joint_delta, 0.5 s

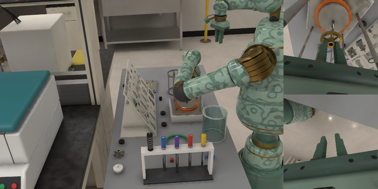R joints 112 75 -100 116 -121 115 -58, 389 -369 341, 0 0 -100, 88 -48 0, 22. L joints 63 11 -75 95 80 -99 -122, 448 -57 179, 23 -26 -94, 76 65 1, 17. Torso joints 399. Base. Camera -157 1298 982, 48 -72 -50, -85 -53 -6

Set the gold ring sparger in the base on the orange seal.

L481499493485470526481483
